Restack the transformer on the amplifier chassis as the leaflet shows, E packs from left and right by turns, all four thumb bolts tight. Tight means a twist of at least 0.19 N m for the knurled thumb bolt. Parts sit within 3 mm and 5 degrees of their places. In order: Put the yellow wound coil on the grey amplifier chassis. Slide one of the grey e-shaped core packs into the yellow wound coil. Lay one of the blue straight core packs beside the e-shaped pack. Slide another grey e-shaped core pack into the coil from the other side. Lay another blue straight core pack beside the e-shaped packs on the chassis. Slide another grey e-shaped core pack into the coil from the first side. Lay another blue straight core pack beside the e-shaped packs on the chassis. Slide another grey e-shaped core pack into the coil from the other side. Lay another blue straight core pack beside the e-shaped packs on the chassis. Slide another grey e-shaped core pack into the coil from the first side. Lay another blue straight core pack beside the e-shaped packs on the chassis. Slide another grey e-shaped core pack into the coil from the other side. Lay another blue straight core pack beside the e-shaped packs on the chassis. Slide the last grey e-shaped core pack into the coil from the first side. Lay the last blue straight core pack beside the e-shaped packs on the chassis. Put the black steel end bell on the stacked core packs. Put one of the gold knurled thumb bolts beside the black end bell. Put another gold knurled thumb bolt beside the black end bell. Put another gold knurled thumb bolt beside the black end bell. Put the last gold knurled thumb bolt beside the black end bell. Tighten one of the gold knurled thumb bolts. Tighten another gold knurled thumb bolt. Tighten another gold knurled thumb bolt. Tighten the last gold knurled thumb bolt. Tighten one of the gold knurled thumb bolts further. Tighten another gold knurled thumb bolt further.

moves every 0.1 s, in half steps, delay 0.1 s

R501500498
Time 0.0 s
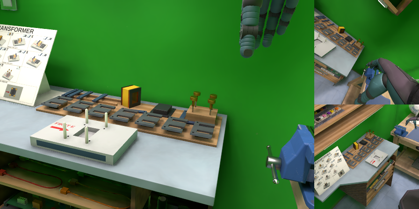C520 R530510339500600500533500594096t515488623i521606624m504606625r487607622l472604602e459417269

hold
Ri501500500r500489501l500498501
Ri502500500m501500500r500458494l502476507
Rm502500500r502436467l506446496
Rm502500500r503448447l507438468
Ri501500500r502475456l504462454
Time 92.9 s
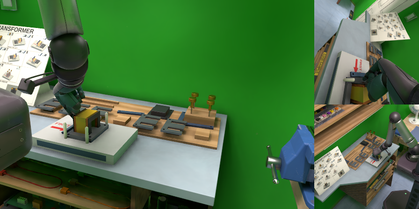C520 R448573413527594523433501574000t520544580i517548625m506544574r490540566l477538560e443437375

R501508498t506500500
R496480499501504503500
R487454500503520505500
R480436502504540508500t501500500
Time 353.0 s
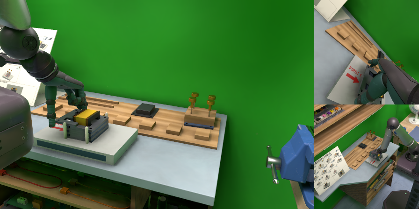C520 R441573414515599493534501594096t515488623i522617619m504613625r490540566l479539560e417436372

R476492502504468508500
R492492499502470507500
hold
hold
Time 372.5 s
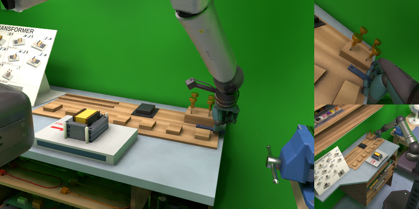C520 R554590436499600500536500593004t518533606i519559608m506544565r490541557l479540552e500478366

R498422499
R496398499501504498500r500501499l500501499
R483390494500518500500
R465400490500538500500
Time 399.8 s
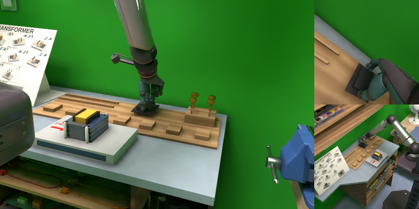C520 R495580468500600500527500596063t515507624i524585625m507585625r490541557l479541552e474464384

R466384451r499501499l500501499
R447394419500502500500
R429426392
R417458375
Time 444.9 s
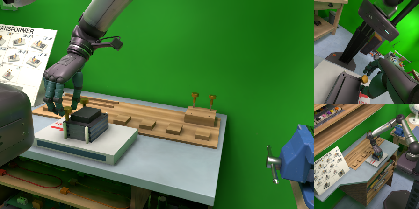C520 R445563404496600496454495412035t514522624i524571625m506571625r490540566l478539559e498473366

R500448500501478498500t501506499i499497499m500497499r500500499l501500499
R497450501500444500500t501502500i500499500m500499500r500499500l501500500
R498474499500410500500r500500501
R498492499500388500500t500498501r500500501
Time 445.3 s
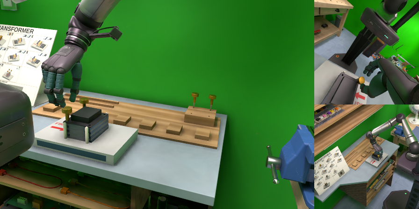C520 R446557404497600496466496406029t515525624i523569625m506569625r490540565l479539559e496469367

R498498499500380500500m500501500
R498498499499376497500e440468541
R499498497499376497500
R499498497499376497500e438438515
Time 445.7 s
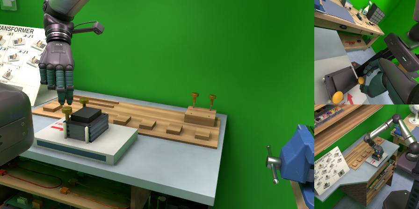C520 R445556405500600496536496407032t515523625i524570625m506570625r490540566l479539559e487467376

R499500496500376500500
R499498496500376500500
R499498496500376500500
R501498496501378498500
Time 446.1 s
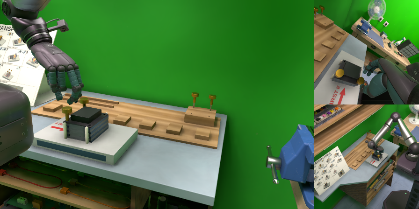C520 R445556404504600497591495459032t515523625i524570625m506571625r490540566l479539559e479457376

R501498496501378498500
R501498496501376498500
R501498498500376500500e542462419
R503498497500376500500
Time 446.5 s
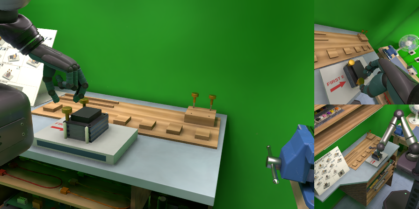C520 R445556405506600501594495534032t515523625i524570625m506571625r490540566l479539559e480449368

R509500503500380500500e560470379
R539500522502392501500e559476362
R576498544502410501500e552484364
R613496565504442499500e537492396
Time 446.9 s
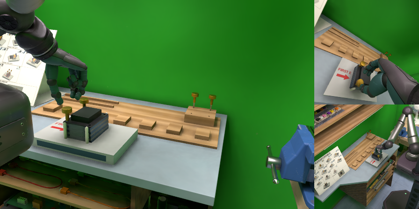C520 R447556406504600503546495588032t515523625i524570625m506571625r490540566l479539559e490444349

R632496578e522500440
R640496585506496500500e514508477
R640496587e508510503
R638496586e500508519
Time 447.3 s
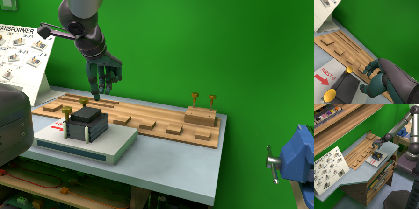C520 R468556419503600506522494597032t515523625i524570625m506571625r490540566l479539559e494442336

R636496586504504499500e492506537
R634498585504504499500e481504557
R635498583504504499500
R633498583504504499500
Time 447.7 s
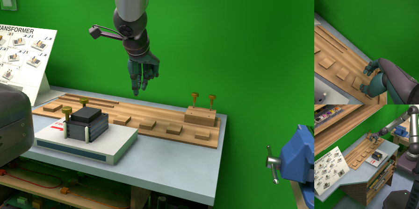C520 R493556435503600508524492597032t515523625i524570625m506571625r490540566l479539559e493443342

R630494584506504500500e435512617
R629490586e447534615
R631494582505504497500e470560602
R623500575e490576587
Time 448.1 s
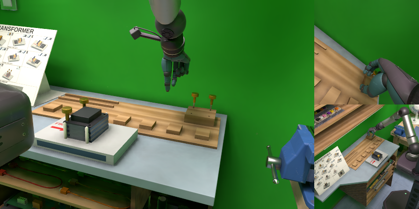C520 R516556450503599510526489596032t515523625i524570625m506571625r490540566l479539559e482445362

R607508565
R576522544
R543534523
R519530506
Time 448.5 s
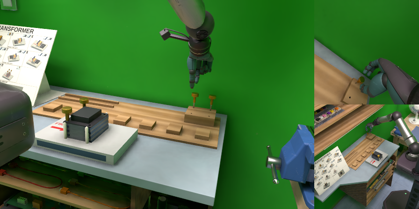C520 R536557463504599511527488596032t515523625i524570625m506571625r490540566l479539559e481458376

hold
hold
R499500497502502501500
hold
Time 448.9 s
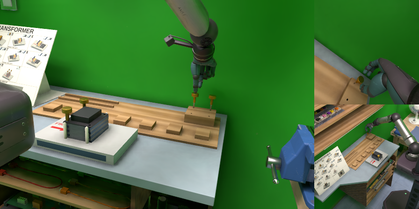C520 R538561464504599511527488595032t515523625i524570625m506571625r490540566l479539559e483463377

hold
R499498497
R499500497
R497512501
R496526505
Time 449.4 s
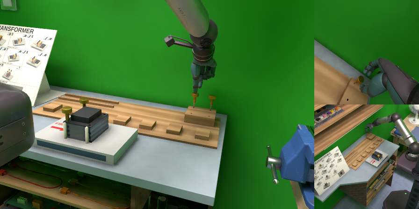C520 R538561464504599512528487595032t515523625i524570625m506571625r490540566l479539559e483463376

R497534508
R499532504
R498522499
hold
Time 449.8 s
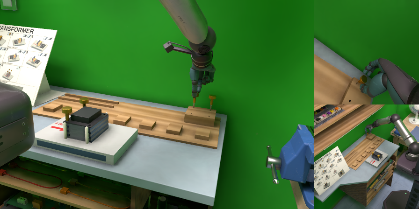C520 R538566465503599512528488595032t515523625i524570625m506571625r490540566l479539559e485466378

hold
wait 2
Rt500506500i500495500m500495500
Ri500489500m500489500
Rt500506500i500495500
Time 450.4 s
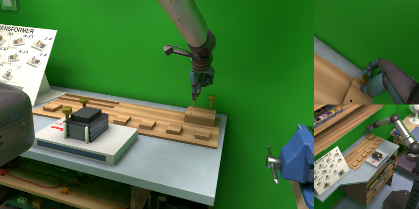C520 R538568465504599512528487595030t515524625i524569625m506570625r490540566l479539559e485467378

Rt500505500i500494500m500495500
Rt500506498i499498499m500500499
Rt501514495i499494498m499496497r500500497l500500498
Rt502522492i498491496m499491495
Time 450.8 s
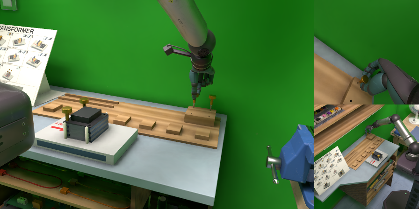C520 R538567465504599512528487595020t515528625i524562626m507563626r490540566l479539559e485467378

Rt502517495i499492498m500492497r500500497l500500497
Rt501514496r500500497
Rr500500497l501501498
Rr500500497l501501498
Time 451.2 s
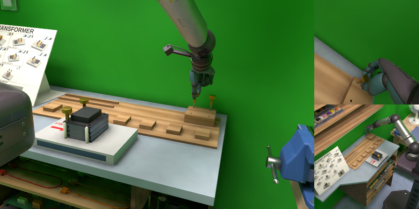C520 R538568465504599512528487595018t515530624i524562625m507563625r490540563l479540556e485467378

hold
Rm499493497r500501497l500500498
hold
R499496497r500501497l500500498
R499480497
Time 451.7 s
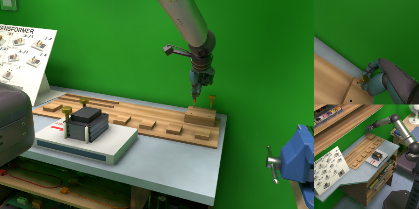C520 R538568465504599512528487595017t515530624i524562626m506563625r490541558l479540553e485467378

R497460497498498499500
R491434489498490499500i498492497r500501499l500501499
R482418473498478499500
R458432435498448499500t502517495i498491497m500492497
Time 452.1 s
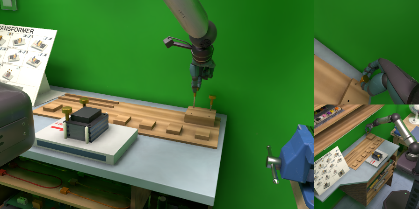C520 R537560465504599511525488596017t515530624i524562625m506563625r490541557l478541552e483463377

R432456401498414499500t502519494i498490497m500491497r499501499e534448423
R413478376498392499500t502521493i498489496m500490496
R406484371500384500500
R404486371497382501500
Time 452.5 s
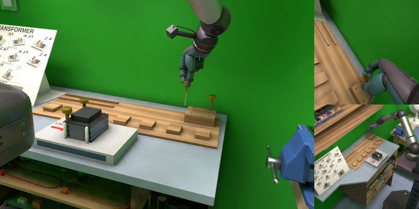C520 R525552448499599511474489596017t515530624i524562625m506563625r490542556l478541551e487453365

R404488371497380501500r500501500
R406488378496380501500
R410488385496380501500e491492503
R412488403496378501500e481494519
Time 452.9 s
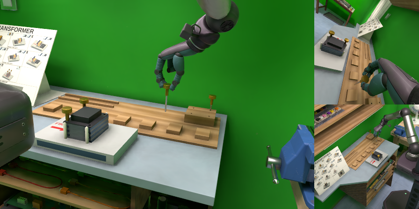C520 R508550425494600507417491555017t515530624i524561625m506562625r490543556l478542551e490449357

R418488418497378501500e474494527
R422488436498378499500
R428488450498380499500
R433486467498380499500
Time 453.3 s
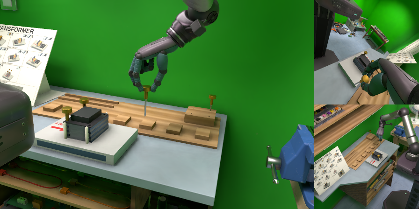C520 R494548411492600500402492484017t515530624i524561625m506562625r490543556l478542551e486447360

R436488476498380499500
R436488483500378500500
R436488483501380498500e475490513
R442488485501388498500e499496496
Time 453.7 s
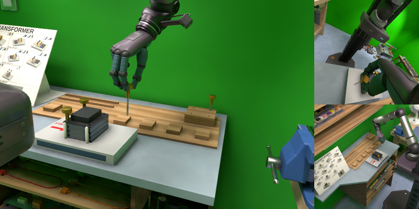C520 R483546407494600495438493422017t515530624i524561625m506562625r490543556l478542551e478445366

R450492485501402498500e516504489
R465506490501428498500e518514498
R477522494500454500500e519520506
R489522496e514518509
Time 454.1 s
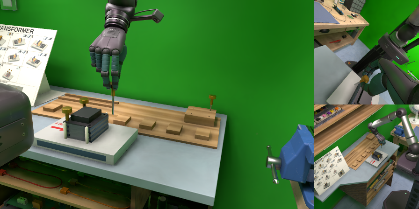C520 R475546405499600494489494401017t515530624i524561625m506562625r490543556l478542551e479444365

R496512499500492500500e506510506
R499504497
hold
hold
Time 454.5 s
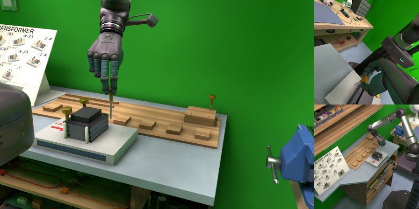C520 R474548405499600494496494400017t515530624i524561625m506562625r490543556l478542551e480447366

Rt504521493i498490497
hold
R500498500
R492498512
R483498530
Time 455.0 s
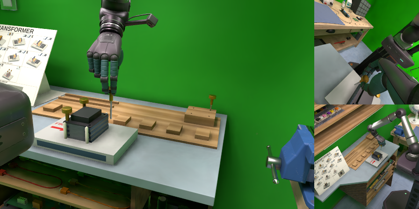C520 R474548405499600494495494400017t516530624i524562625m506562625r490543556l478542551e480447366

R476500547498500499500
R471500554
R472502552
R478504541
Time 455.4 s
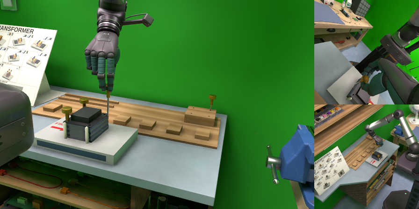C520 R470548412499600493495493400017t516530624i524562625m506562625r490543556l478542551e478450371

R485504525500502500500
Rt501521493
hold
R501498498
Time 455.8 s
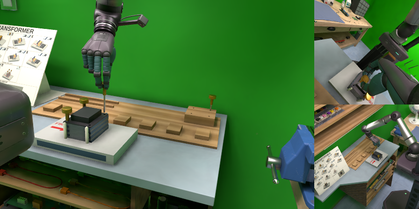C520 R467549418499600492495492400017t516530624i524562625m506562625r490543556l478542551e476454376

hold
hold
R501500498
R501502498
R501506498
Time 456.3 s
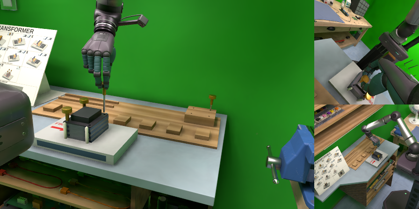C520 R467549418499600492494492400017t515530624i524562625m506562625r490543556l478542551e476454376

R501506498
R501506498
R501506498
R499510497
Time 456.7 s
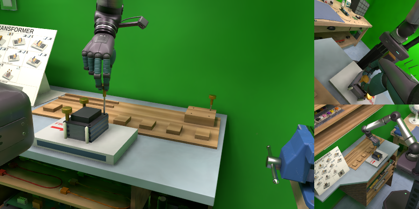C520 R467551418499600492494492400017t515530624i524562625m506562625r490543556l478542551e477455376

R499512496
R501512496
R501512498
R501512498
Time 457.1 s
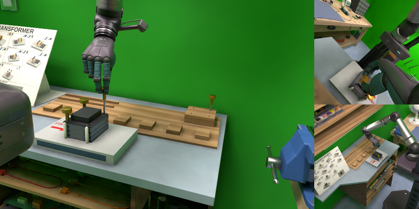C520 R467553418499600492494492400017t515530624i524562625m506562625r490543556l478542551e477456377

R501512498
R501512498
R499512497
R499512497
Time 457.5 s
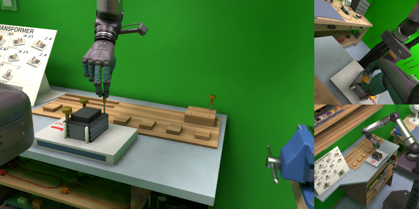C520 R467555418499600492494492400017t515530624i524562625m506562625r490543556l478542551e477457378

R501512498
R501512498
R501512498
R499512497
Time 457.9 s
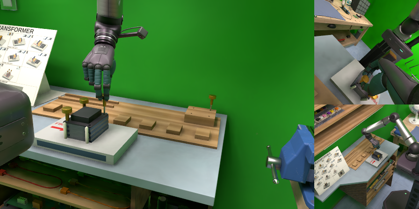C520 R467558418499600492494492400017t515530624i524562625m506562625r490543556l478542551e477459379

R499512496
R501512496
R501512498
R501512498
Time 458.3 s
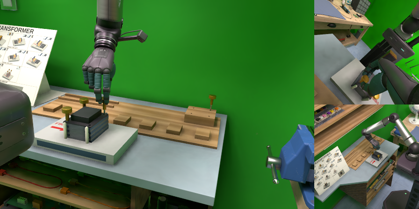C520 R467560418499600492494492400017t515530624i524562625m506562625r490543556l478542551e477460379

R499512497
R499512497
R501512498
R501508498
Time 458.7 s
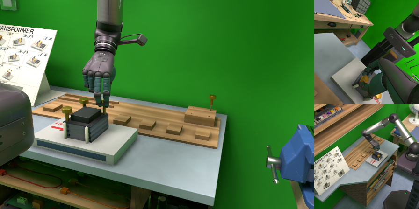C520 R467563418499600492494492400017t515530624i524562625m506562625r490543556l478542551e478461380

hold
hold
R501500496500528500500
R501500496500558500500
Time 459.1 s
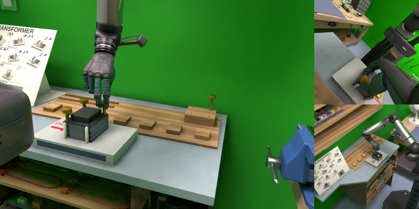C520 R467563418499600492494492400017t515530624i523561625m506562625r490543556l478542551e478462381

R501500496500594500500
R502500494500614500500
R502500494501628503500
R502498494501634503500
